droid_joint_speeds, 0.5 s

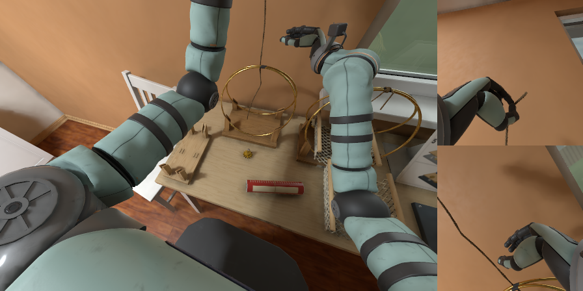R joints 59 3 -8 88 41 -53 91, 643 62 1166, 25 96 -10, 97 -24 9, 19, tips 13 24 105, 17 55 105, 3 55 106. L joints 88 11 11 89 17 -70 65, 651 119 1458, 86 -48 -19, -44 -47 -77, 0, tips 15 -33 91, 16 -43 92, 5 -38 53. Torso joints 240. Base. Head 24 49. Camera 131 32 1354, 50 27 -82, 40 -91 -5

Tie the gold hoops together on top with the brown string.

[0.25, 0.07, -0.38, -0.40, -0.29, 0.40, 0.36, 0.77, 0.000, 0.000, 0.000, 0.000, 0.000, 0.000, 0.000, 0.000, 0.000, 0.00, 0.00, 0.00, 0.00, 0.00, 0.00, 0.00, 1.00, 0.000, 0.000, 0.000, 0.000, 0.000, 0.000, 0.000, 0.000, 0.000, 0.000, 0.000, 0.000, 0.000, 0.00, 0.00]
